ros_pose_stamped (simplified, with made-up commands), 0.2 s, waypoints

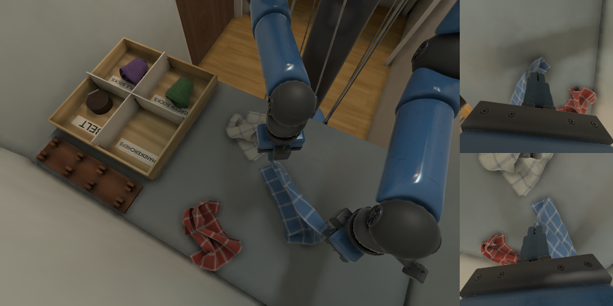R 434 15 182, 1 -1 -100, -55 84 -1, 2. L 545 221 182, 1 0 -100, 92 -39 1, 2. Base. Camera 665 47 731, -31 -22 -93, -49 87 -4
right_pose: {position: {x: 0.4339, y: 0.0150, z: 0.1823}, orientation: {x: -0.285, y: 0.958, z: -0.005, w: 0.003}}
right_gripper: {position: 0.0020}
left_pose: {position: {x: 0.5447, y: 0.2206, z: 0.1818}, orientation: {x: 0.834, y: 0.552, z: 0.003, w: 0.004}}
left_gripper: {position: 0.0017}
base: {forward: 0.0000, left: 0.0000, turn_left: 0.000}

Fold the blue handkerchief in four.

right_pose: {position: {x: 0.4329, y: 0.0127, z: 0.1977}, orientation: {x: -0.331, y: 0.943, z: -0.014, w: 0.006}}
right_gripper: {position: 0.0041}
left_pose: {position: {x: 0.5471, y: 0.2173, z: 0.1974}, orientation: {x: 0.838, y: 0.545, z: 0.006, w: 0.010}}
left_gripper: {position: 0.0000}
base: {forward: 0.0000, left: -0.0003, turn_left: 0.000}
